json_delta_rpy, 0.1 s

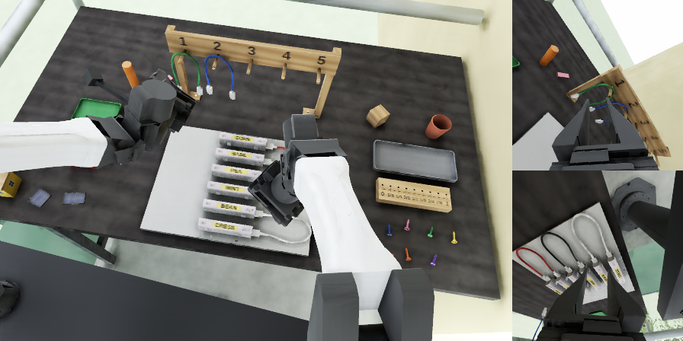R 345 -200 119, 7 29 -95, -89 45 7, 35. L 551 134 208, 91 10 -39, 40 -45 80, 30. Camera 99 -177 781, 45 8 -89, 23 -97 3

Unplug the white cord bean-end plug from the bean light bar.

{"right": {"position": {"x": 4.5, "y": 5.9, "z": -10.7}, "rotation": {"roll": 1.4, "pitch": -1.2, "yaw": 6.8}}, "left": {"position": {"x": -7.8, "y": 19.8, "z": 3.2}, "rotation": {"roll": -1.4, "pitch": 0.8, "yaw": 0.3}}}
